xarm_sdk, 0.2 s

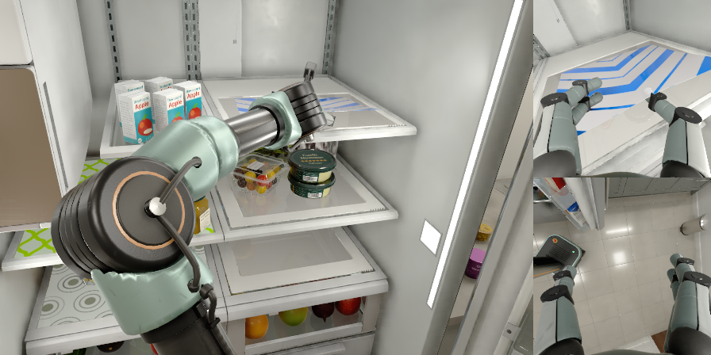R 309 -499 1375, 40 5 -92, 58 -78 21, 126, tips 0 -75 146, 12 74 147, -12 74 147. L 593 492 1433, 88 36 -31, 31 -93 -21, 55, tips 0 37 146, 12 -36 147, -12 -36 146. Camera -136 171 1696, 78 42 -46, 49 -87 4
right.set_servo_cartesian([309.4, -499.2, 1375.2, 167.0, -19.8, 41.1])
right.set_gripper_position(850)
right.move_thumb(0.0, -74.9, 145.6)
right.move_index(11.5, 73.6, 146.7)
right.move_middle(-11.5, 73.6, 146.7)
left.set_servo_cartesian([592.8, 492.4, 1433.4, -145.6, -68.0, -14.2])
left.set_gripper_position(374)
left.move_thumb(0.0, 37.0, 145.8)
left.move_index(11.5, -35.6, 146.6)
left.move_middle(-11.5, -35.6, 146.5)

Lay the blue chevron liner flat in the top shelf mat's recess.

right.set_servo_cartesian([309.6, -499.3, 1375.1, 166.9, -19.8, 41.1])
left.set_servo_cartesian([592.4, 491.1, 1430.2, -158.4, -70.0, -0.4])
left.set_gripper_position(447)
left.move_thumb(0.0, 45.2, 145.8)
left.move_index(11.5, -43.8, 146.6)
left.move_middle(-11.5, -43.8, 146.5)
